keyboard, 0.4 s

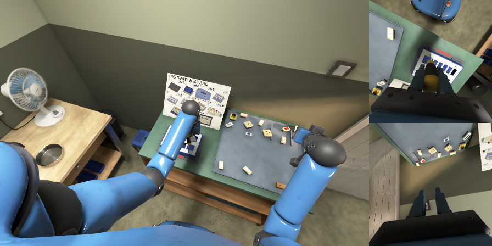R 459 535 351, 38 62 69, -87 0 49, 26. L 25 733 449, 0 100 -1, -100 0 8, 30. Base. Camera 945, 0 80 60, 100 0 0

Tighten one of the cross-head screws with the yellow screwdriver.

L> f3 s1 e28 x29
